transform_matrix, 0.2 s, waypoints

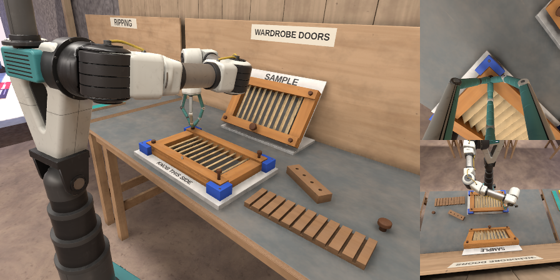R 607 -7 78, 1 1 -100, 0 -100 -1, 0, tips 0 -4 197, 4 5 197, -6 5 197. Base. Camera -345 -696 549, 77 48 -42, 53 -85 0
matrix: 1.000 -0.003 0.007 0.607 -0.003 -1.000 0.008 -0.007 0.007 -0.008 -1.000 0.078; gripper: 0.000; thumb: 0.000 -0.004 0.197; index: 0.004 0.005 0.197; middle: -0.006 0.005 0.197
base: 0.000 0.000 0.000

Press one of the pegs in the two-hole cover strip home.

matrix: 1.000 -0.003 -0.002 0.605 -0.003 -1.000 0.000 -0.009 -0.002 0.000 -1.000 0.063; thumb: 0.000 -0.002 0.197; index: 0.002 0.002 0.196; middle: -0.004 0.002 0.196
